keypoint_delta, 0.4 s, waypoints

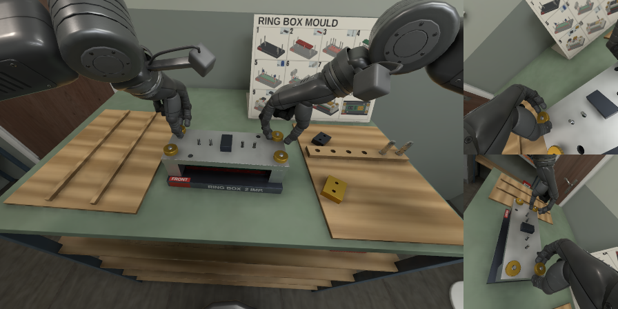R 112 236 284, -1 100 1, -85 -1 52, 27, tips 15 28 125, 24 67 126, 7 72 127, -10 40 66, -21 39 60. L -113 237 311, 0 100 0, -7 0 -100, 26, tips 19 -25 125, 24 -66 125, 6 -65 125, -10 -40 66, -21 -39 60. Base. Head -4 30. Camera 335, 2 73 69, 100 -2 0

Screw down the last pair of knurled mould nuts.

R500501528497500500505501496t500500500i500499499m499494499r500500499l501500500 L477501488500500505499500496t496498500i500501499m501500500r500500499l500500500 B500500499 E501500
